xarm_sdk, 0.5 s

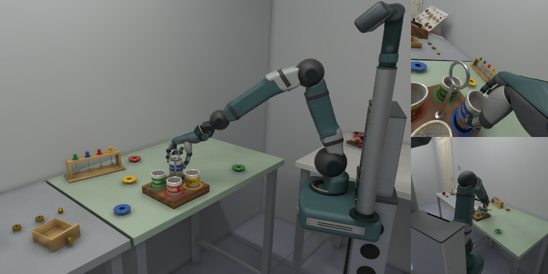R 617 157 98, 22 24 -95, 98 -2 22, 33, tips 15 13 125, 15 77 125, 6 45 63. Base. Camera 61 1293 614, 34 -89 -31, -93 -36 0
arm.set_servo_cartesian([616.7, 157.2, 97.5, 167.0, -13.8, 92.0])
arm.set_gripper_position(294)
arm.move_thumb(15.2, 12.7, 124.5)
arm.move_index(15.4, 77.3, 125.2)
arm.move_middle(6.3, 44.6, 63.1)
base.move(0.0, 0.0, 0.0)

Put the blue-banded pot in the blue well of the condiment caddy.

arm.set_servo_cartesian([616.1, 156.8, 73.0, 168.0, -14.3, 91.3])
arm.set_gripper_position(158)
arm.move_thumb(16.0, 24.1, 123.4)
arm.move_index(16.3, 66.8, 123.6)
arm.move_middle(6.3, 44.6, 63.0)
